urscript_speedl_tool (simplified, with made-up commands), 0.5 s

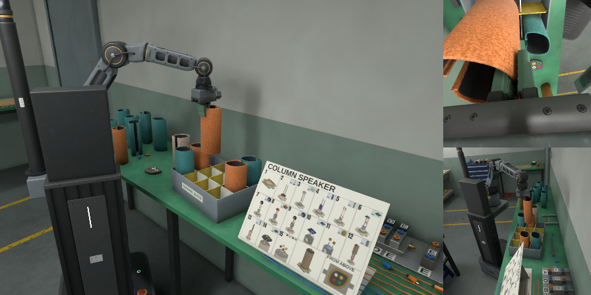R -69 321 1234, -1 100 0, -71 -1 -71, 7. Base. Camera 707, 1 36 93, 100 -2 0

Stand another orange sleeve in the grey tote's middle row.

speedl(in_tool([0.002, -0.002, 0.242, 0.01, 0.01, -0.02]), a=5)
rq_move(254)
set_base([0.000, 0.000, 0.000])
